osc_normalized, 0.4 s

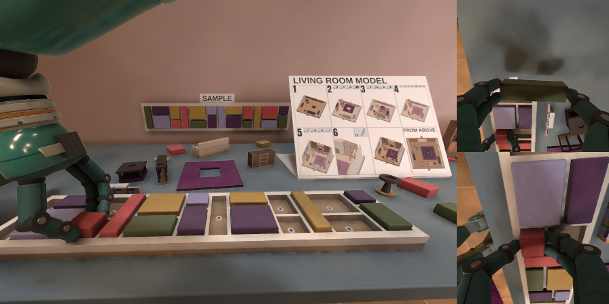R 432 178 46, -2 -15 -99, 99 -11 0, 32, tips 0 -26 146, 12 24 146, -12 24 146. L 535 346 105, 1 0 -100, 99 -15 1, 95, tips 0 58 146, 12 -54 147, -12 -54 147. Base. Camera 197 -14 229, 93 -14 -33, -15 -99 0

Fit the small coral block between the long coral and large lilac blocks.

[0.002, 0.003, 0.050, 0.042, -0.006, 0.000, 0.37, 0.000, -0.019, 0.001, 0.000, 0.025, 0.000, 0.000, 0.018, 0.001, 0.000, 0.000, 0.000, 0.000, 0.000, 0.000, -0.27, 0.000, 0.000, 0.000, 0.000, 0.000, 0.000, 0.000, 0.000, 0.000, 0.000, 0.000, 0.000]
